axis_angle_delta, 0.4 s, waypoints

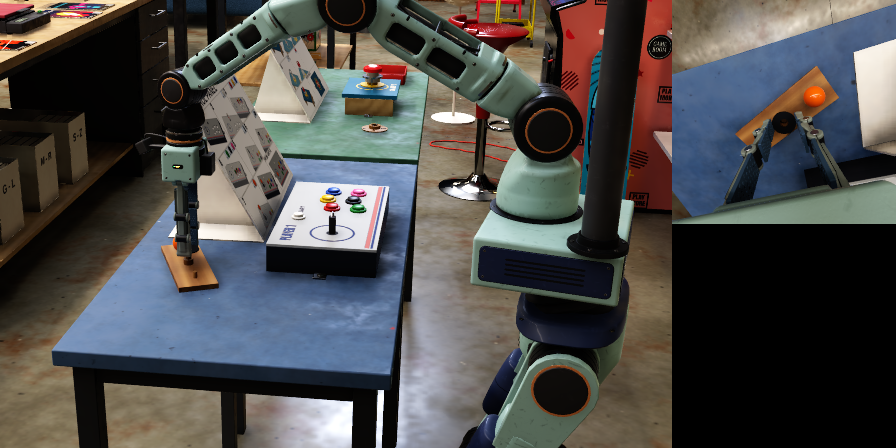R 637 61 917, 0 1 -100, 22 -98 -1, 39. Base. Camera -147 1534 1579, 30 -88 -36, -94 -33 2

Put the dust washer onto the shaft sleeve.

position: -0.8 -0.5 13.6; rotation: -0.45 0.89 0.12 0.1; gripper: 0.0
base: 0.0 0.0 0.0
